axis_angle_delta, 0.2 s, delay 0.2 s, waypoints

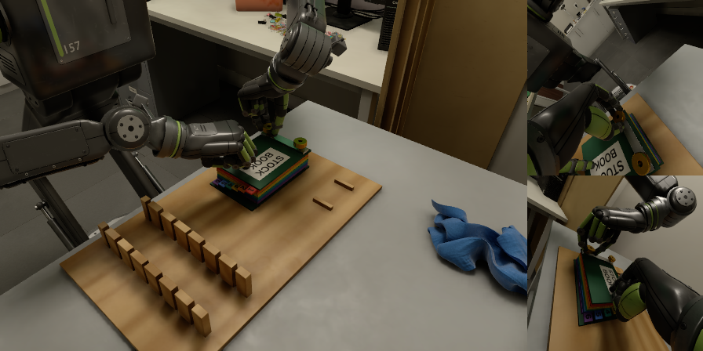R 461 36 861, 22 38 -90, 45 78 44, 0, tips 21 44 80, 17 51 125, 6 44 74, -10 40 67, -23 39 60. L 420 154 875, -1 0 -100, 99 -14 -1, 16, tips 14 -26 124, 24 -58 126, 6 -57 125, -10 -43 56, -22 -42 51. Base. Camera 870 -370 1314, -51 58 -64, 75 66 -1

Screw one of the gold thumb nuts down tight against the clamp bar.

right position: 0.1 -0.3 -0.8; rotation: -0.82 0.45 -0.35 1.0; thumb: 0.0 0.0 0.0; index: 0.0 -0.2 -0.1; middle: 0.0 0.0 0.1; ring: 0.0 0.0 0.0; little: 0.0 0.0 0.0
left position: 0.1 0.0 0.0; rotation: 0.33 -0.06 0.94 0.3; gripper: 0.1; thumb: 0.1 -1.4 -0.4; index: -0.2 0.8 -0.3; middle: 0.0 0.7 -0.4; ring: 0.0 0.0 0.0; little: 0.0 0.0 0.0
base: 0.0 0.0 0.0
